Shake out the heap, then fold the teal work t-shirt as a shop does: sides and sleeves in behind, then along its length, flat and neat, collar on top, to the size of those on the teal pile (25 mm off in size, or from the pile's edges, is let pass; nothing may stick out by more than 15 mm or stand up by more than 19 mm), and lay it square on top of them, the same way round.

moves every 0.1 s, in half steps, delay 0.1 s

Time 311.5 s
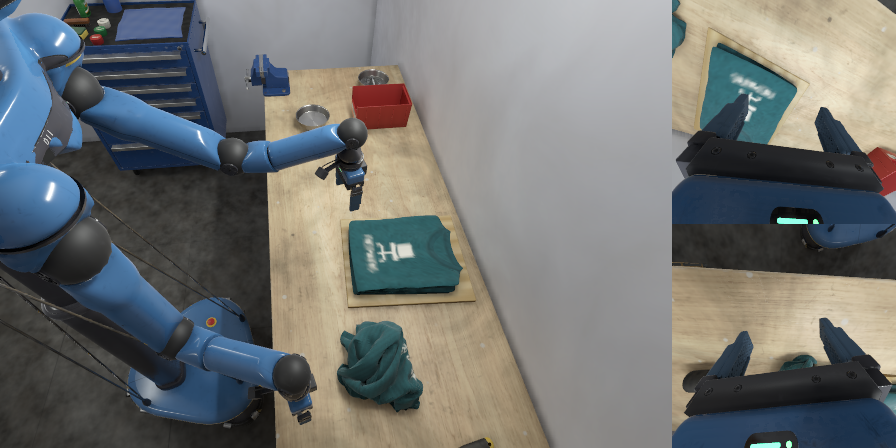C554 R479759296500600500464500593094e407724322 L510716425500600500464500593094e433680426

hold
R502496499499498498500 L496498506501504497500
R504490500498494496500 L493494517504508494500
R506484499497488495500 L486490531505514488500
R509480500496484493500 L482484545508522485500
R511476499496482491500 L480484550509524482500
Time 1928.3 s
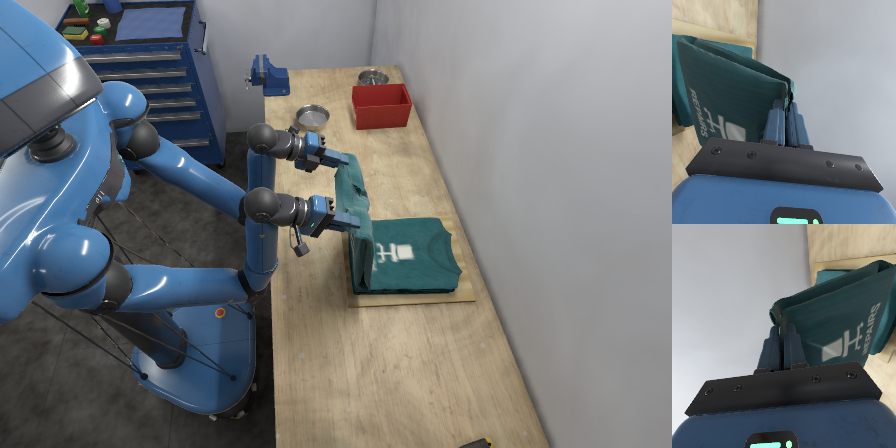C554 R514686376590543510457590496009e443738363 L508686428590542510542409504007e435738427

hold
hold
hold
hold
hold
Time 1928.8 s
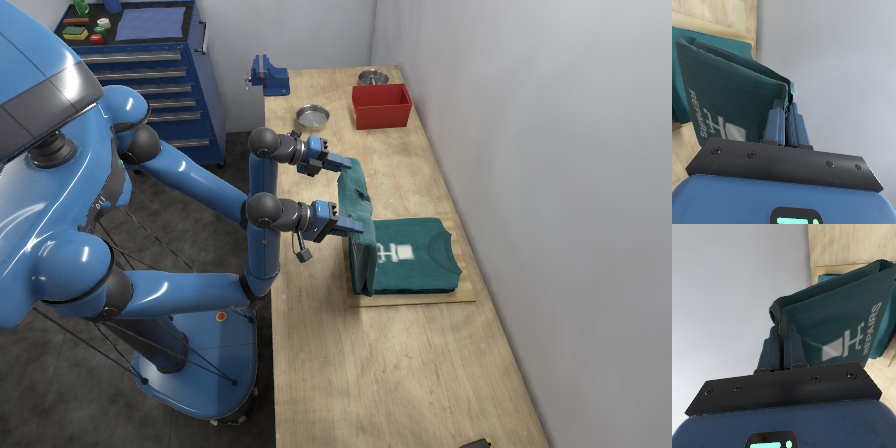C554 R515686374590543510458590495009e444738359 L509686426590542510542409504007e436738423

hold
hold
hold
hold
hold
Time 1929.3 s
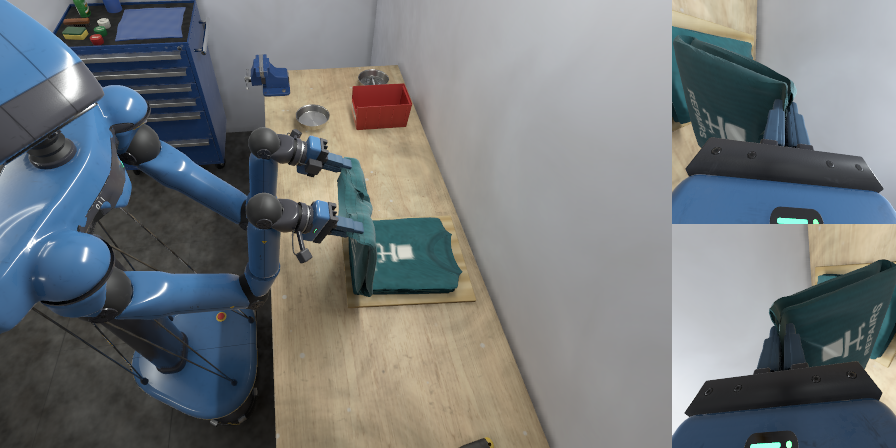C554 R515686374590543510458590495009e444738359 L509686425590542510542409504007e436738423

hold
hold
hold
hold
hold
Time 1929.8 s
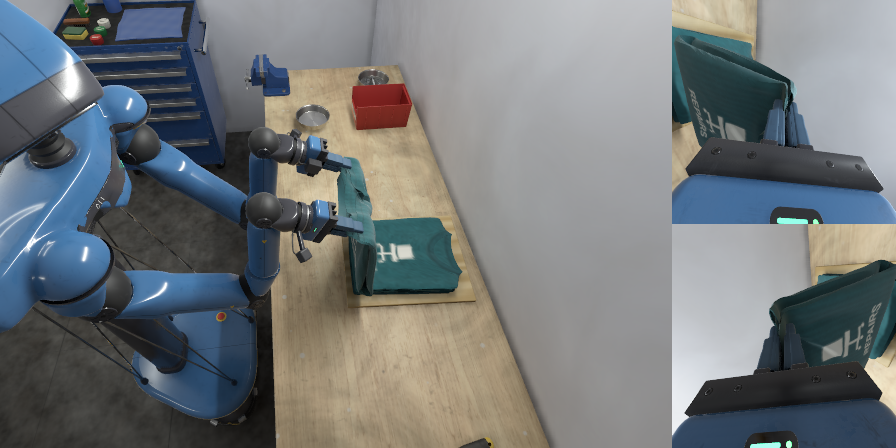C554 R515686374590543510458590495009e444738359 L509686425590542510542409504007e436738423

hold
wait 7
R495502504 L495502504
R491504509 L494504510
R486508513500502500500 L491508518500502500500
R484510517 L489510523
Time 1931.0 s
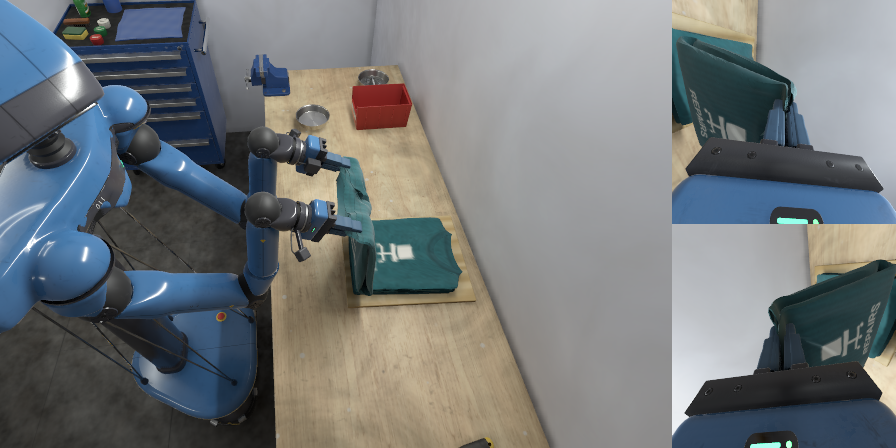C554 R514687375590543509458590495009e444739360 L509687427590542510542409504007e436739424

R483512520501504497500 L489512523499502498500
R484512517 L489512519499502498500
R485514514 L490514516500502500500
R486514511500502500500 L489514514500502500500
R488516508499504498500 L491516513500502500500
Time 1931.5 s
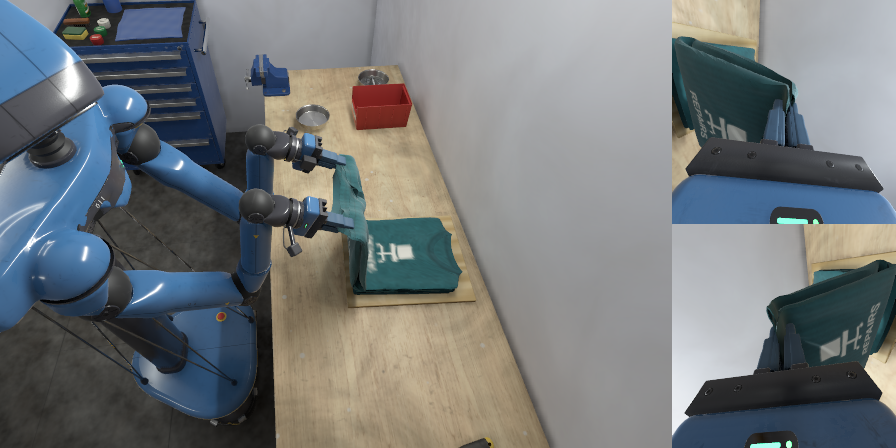C554 R510690380591541508459591497009e438742363 L506690432591541507541409503007e433743429

R489516505 L492516511499502498500
R491516504500502500500 L494518505499502498500
R492518502 L492518502500502500500
R491522500 L493522499
R490528498 L493526499
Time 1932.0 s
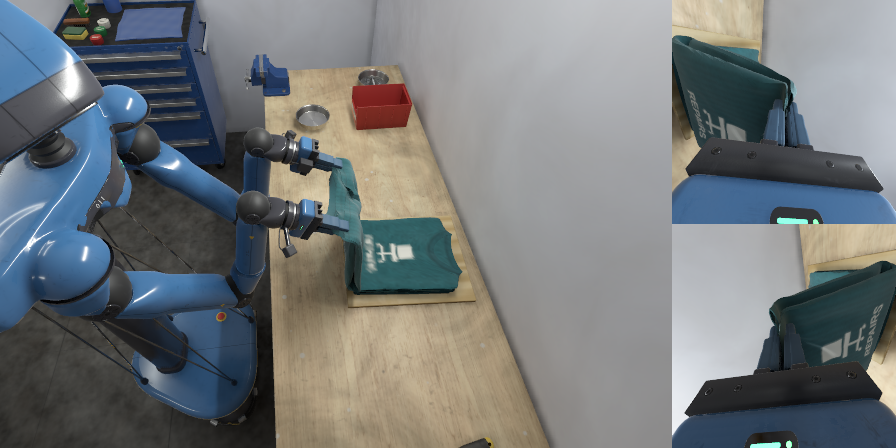C554 R507695381591541506459591497009e433747363 L504696434591541505541409503007e428748432

R493528499 L493528499
R493528499 L493528499
R493526499 L494528501
R496524500 L494524501
R497518499 L496518500
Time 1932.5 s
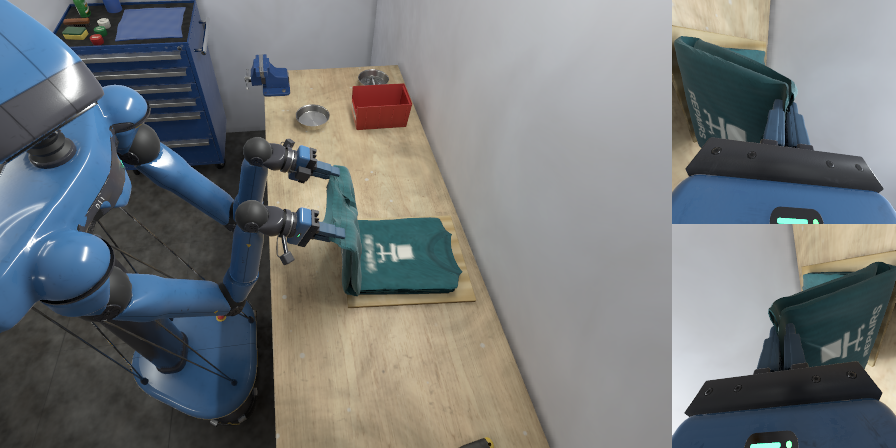C554 R505704381591541506459591497009e425753359 L502704434591541506541409503007e419754433

R497512499 L497512499
R502508499 L503506501501500502500
R509504500501500502500 L507504501
R516502501500500504500 L516502501499500503500
R522500500 L522502500500500504500
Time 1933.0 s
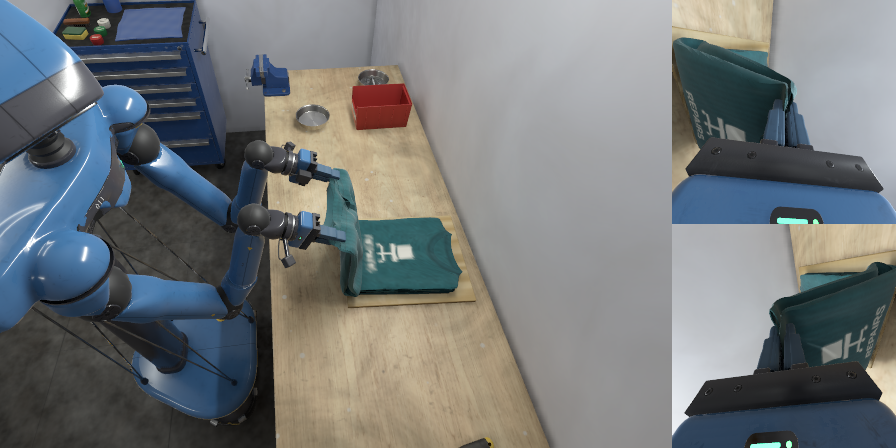C554 R507706381591542506458591497009e425754358 L504706434591542505542409503007e418755433

R527500500499500503500 L526500503
R530500501499500503500 L528500502499500503500
R530500501500500504500 L530500501499500503500
R527502500 L530500501502500504500
R525502501501500502500 L527502500500500504500
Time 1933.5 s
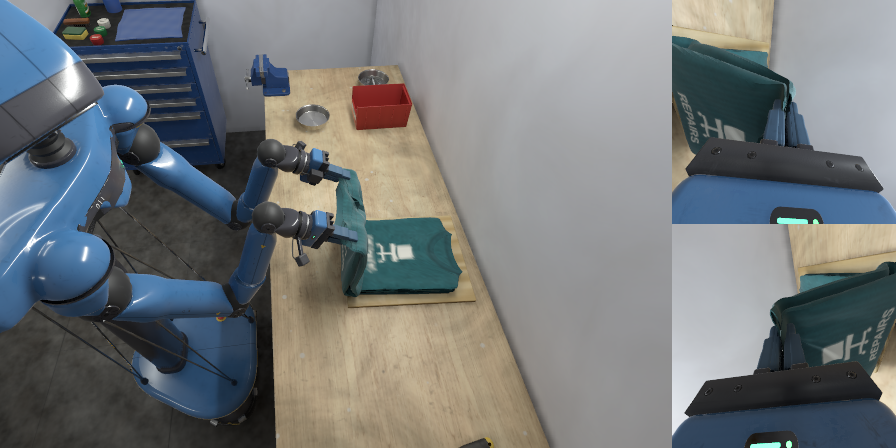C554 R514706381589545506455589497009e429751358 L511706434590544505544410503007e422752433

R525502501501502502500 L522502500
R522502500500502504500 L522502500499500503500
R521504501 L521504503
R522506500499500503500 L521506503502500504500
R522506500500500504500 L521506501500500504500
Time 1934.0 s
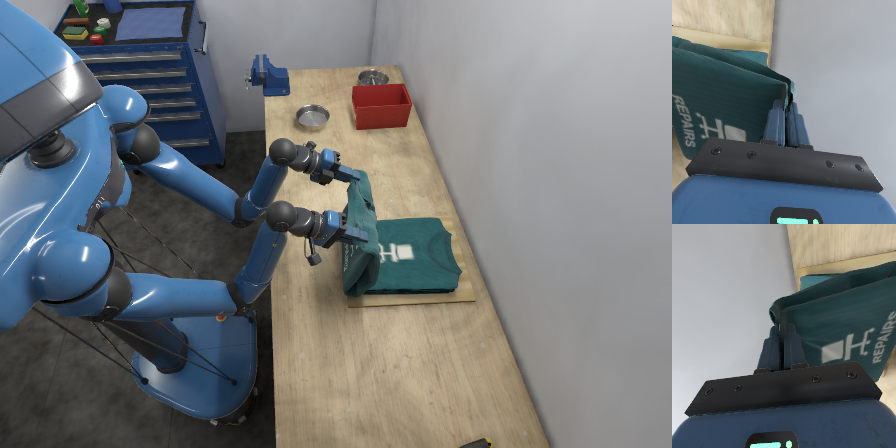C554 R521708381588547505453588497009e433749358 L518708435588547505547412503007e426749433

R522506500 L521506498
R521508501499500503500 L521508501500500504500
R516506501499500503500 L516506501
R509504500 L512504501
R504502500
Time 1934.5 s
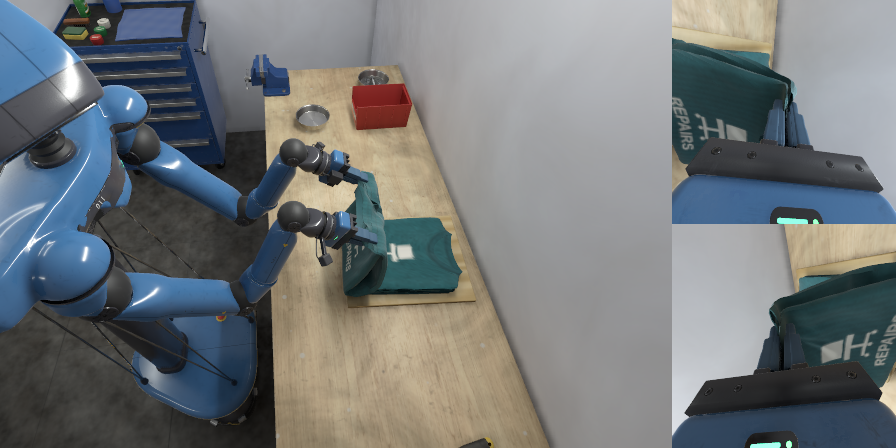C554 R527710382587550505450587497009e436747358 L523710435587550505550413503007e428747434

hold
hold
hold
hold
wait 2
R499498498
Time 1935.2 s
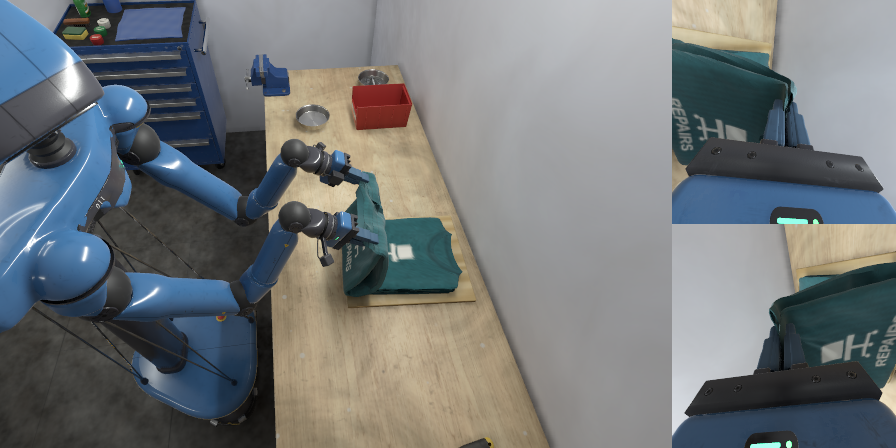C554 R527710382587550505450587497009e436747358 L524710435587550505550413503007e428747434

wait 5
R504502500501500502500 L504500500
R512504501 L512502501501500502500
R518506500499500503500 L519506502499500503500
R521508501499500503500 L521510501499500503500
R522508500 L522510500500500504500
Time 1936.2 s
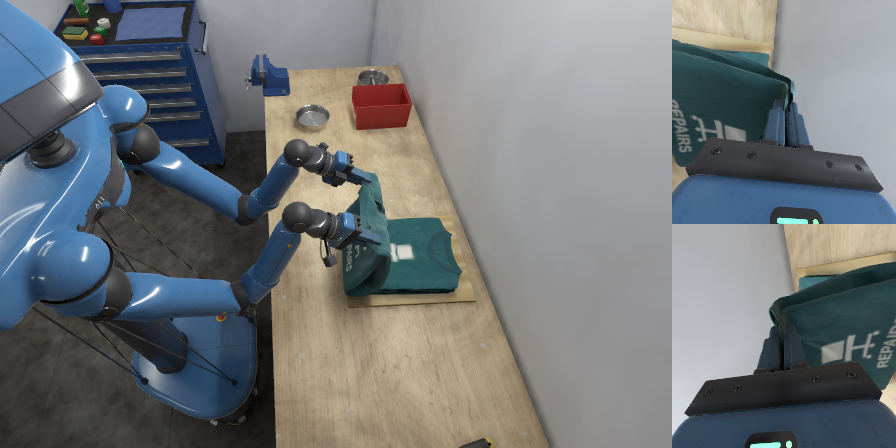C554 R529711382586551505449586497009e437746357 L526711435586551505550414503007e429746434

R522508500501500502500 L523510502
R521510501502500504500 L521510503
R521512501500500504500 L521510501499500503500
R521512501 L521510501500500504500
R521510501499500503500 L521512501
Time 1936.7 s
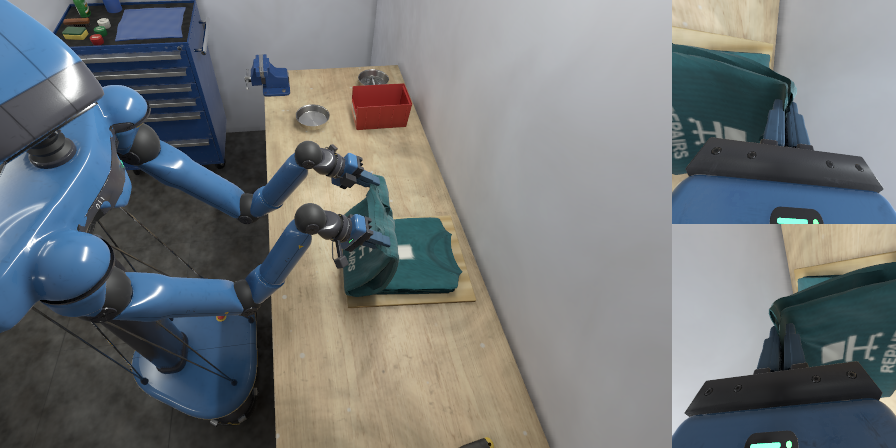C554 R536714382585553505447585497009e440744357 L533714436585553505553415503007e432744434

R521512501 L521512501501500502500
R521512501501500502500 L521512501499500503500
R519512502502498504500 L518512500
R518512500 L518512500501500502500
R520514499499500503500 L518514500501500502500
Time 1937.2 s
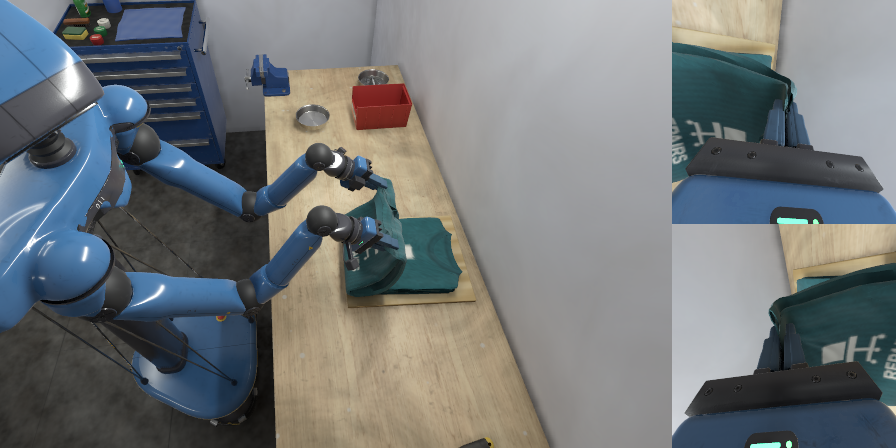C554 R542718383583555506445583497009e442742356 L538718436583555505555416503007e434742434

R520516499 L518516500499500503500
R518516500499500503500 L519516502499500503500
R516516501 L519514502499500503500
R519514502501500502500 L518514500
R518516500 L518516500501500502500
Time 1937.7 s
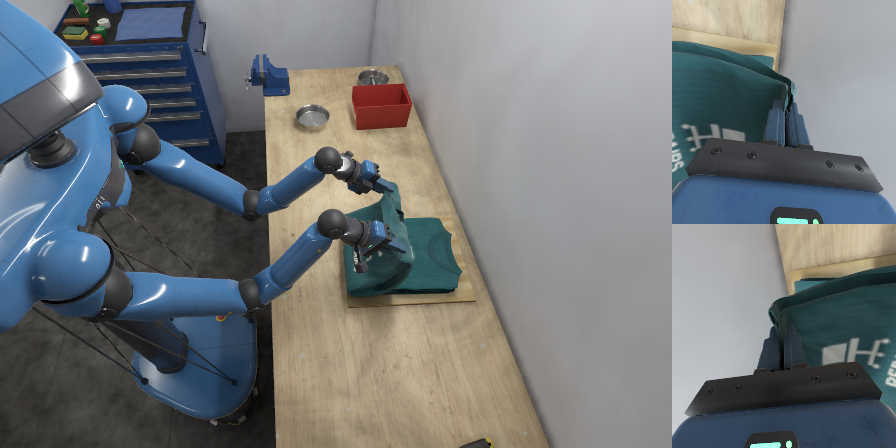C554 R548723383582557505443582496009e444741355 L545722436582557504557418504007e435740435

R516518501499500503500 L518518500502500504500
R516518501 L516518501
R513514500499500503500 L512514501499500503500
R509510500 L509510500
hold
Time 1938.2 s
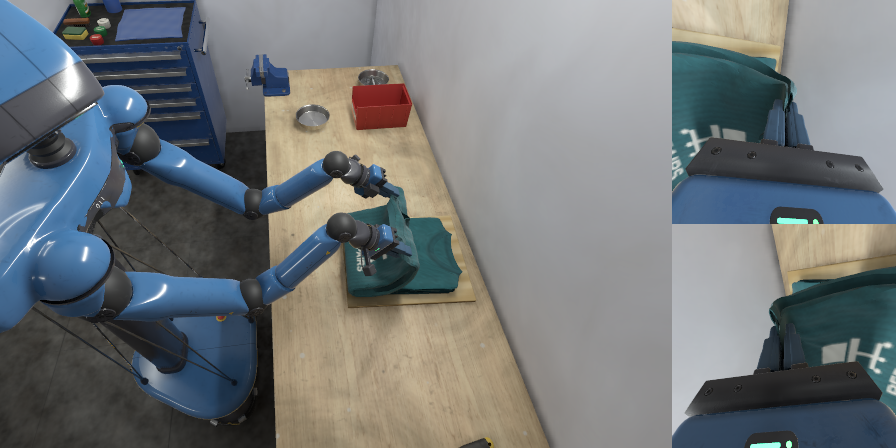C554 R552727383581559505441581496009e445740355 L549727436581559505559419503007e436739435

hold
hold
hold
hold
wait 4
R495498498 L496498500 B502500500
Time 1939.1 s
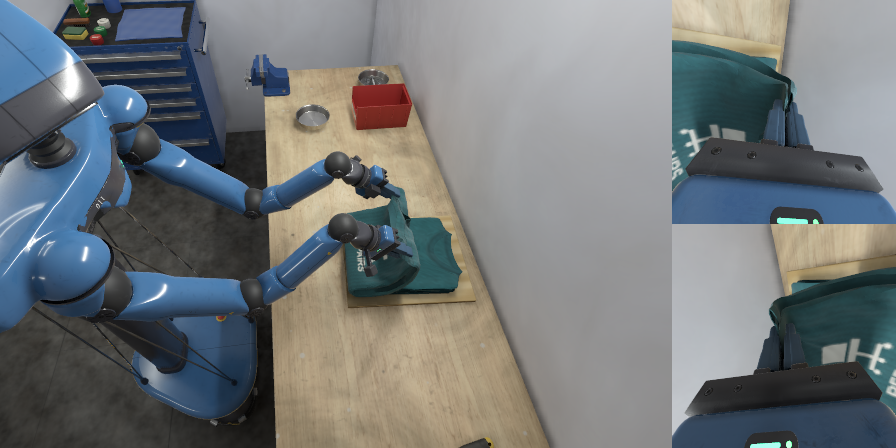C554 R553728383581559505441581496009e445740355 L549727436581559505559419503007e437739435

R492498497 L490498498 B504500500
R489500496 L489500496 B506501500
R487502495 L487502495 B507502500
R482502495 L482500495 B509502500
R479500494 L478500495 B511501500
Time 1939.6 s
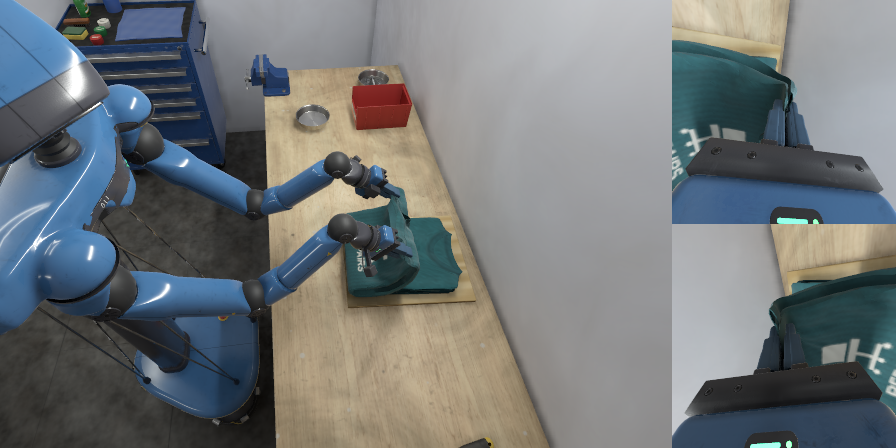C554 R552728383581559505441581496009e446742355 L549727436581559505559419503007e438741435

R477498494 L477500494 B512501500
R476500492 L476500492 B513502500
R473500491 L473500491 B514503500
R470500493 L471500494 B515503500
R470500493 L471500494 B516502500
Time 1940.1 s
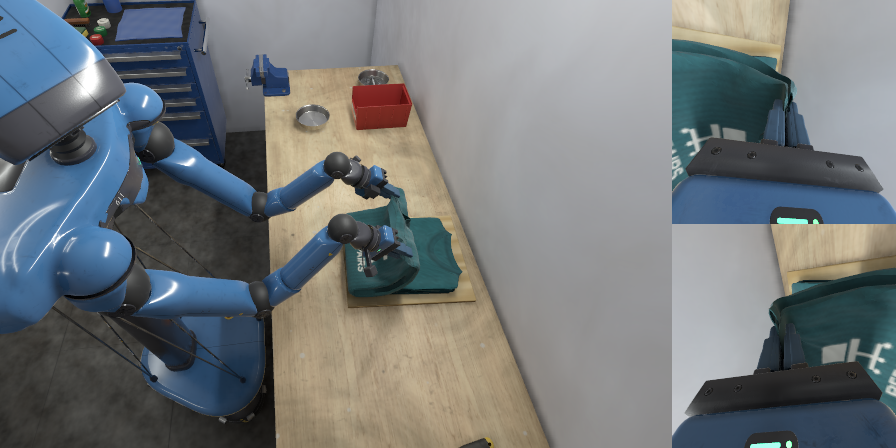C554 R552728383581559505441581496009e449745356 L549727436581559505559419503007e440744436

R470498493 L469500491 B516502500
R471500490 L470498488 B515502499
R471500490 L471500490 B515502499
R469498491 L471498492 B515502500
R471498492 L472500493 B514503500
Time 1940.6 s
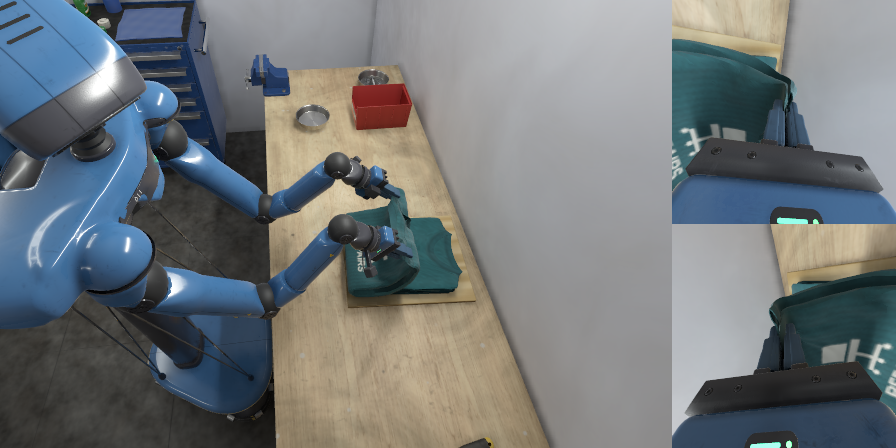C554 R552728382581559505441581496009e453749357 L549727436581559504559419503007e444748437

R475500494 L475500494 B513503500
R478500495 L477498494 B512502500
R479498494 L479498493 B511501500
R483500493 L481498494 B509501500
R486500494 L486498494 B507501500
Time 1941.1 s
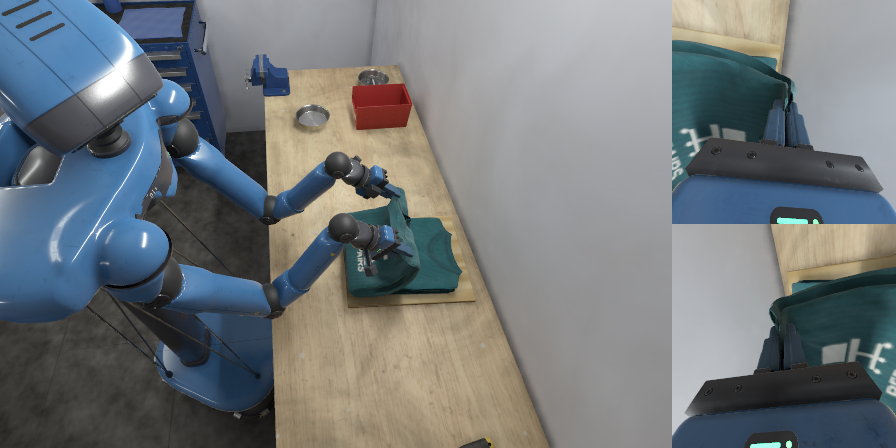C554 R553728383581559505441581496009e456752358 L549727436581559504559419503007e447751438

R489498496 L489500496 B505501500
R490496498 L491500500 B503501500
hold
hold
hold
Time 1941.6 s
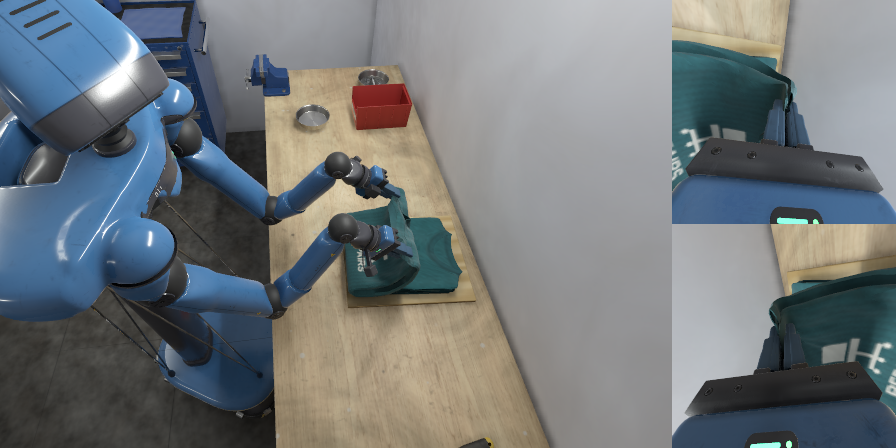C554 R552728383581559505441581496009e457753358 L549728436581559504559419503007e448752439

hold
hold
hold
R500500500
hold
hold
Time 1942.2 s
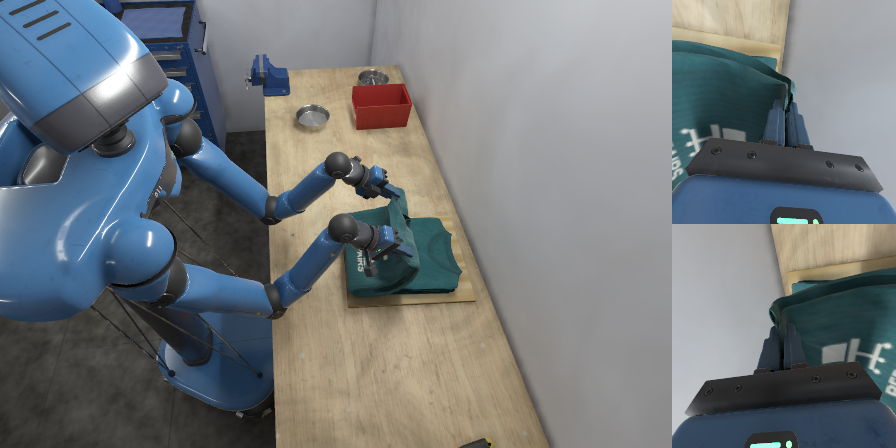C554 R552728383581559505441581496009e457753358 L549728436581559504559419503007e448752439

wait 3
R503502501 L503504501
R507508501 L507508501
R512514501 L512514501
R515518499501500502500 L515518499501500502500
R515520499 L516520501
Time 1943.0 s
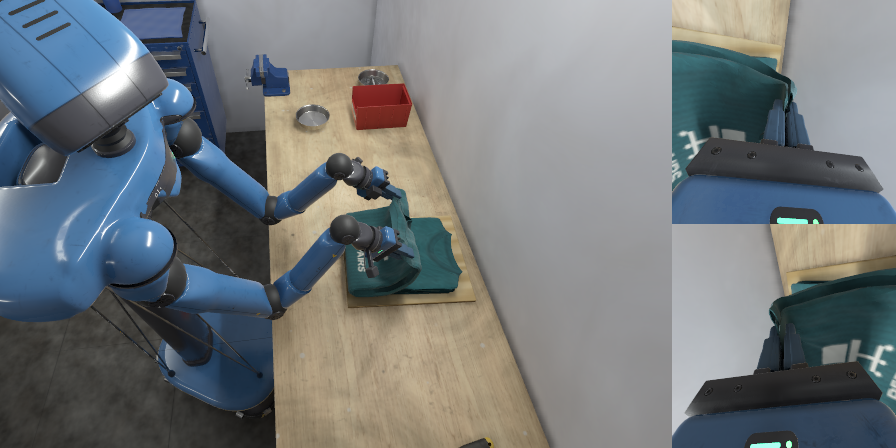C554 R554729383581559505441581496009e457753358 L551729436581559504559419503007e448752439

R516518501 L516518501499500503500
R516518501499500503500 L514518502
R514518502 L514518502
R516518501 L516520501
R515520499 L515520499501500502500
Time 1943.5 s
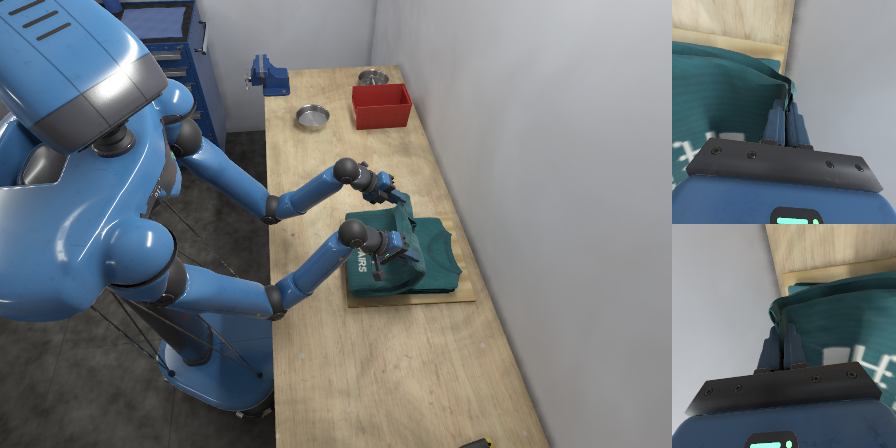C554 R559735383580560505440580496009e457753357 L555735437580560504560420504007e449752439

R515520499501502502500 L515518499
R515520499 L516518501501500502500
R516518501 L514518502
R516518501499500503500 L514518502499500503500
R514518502 L516520501
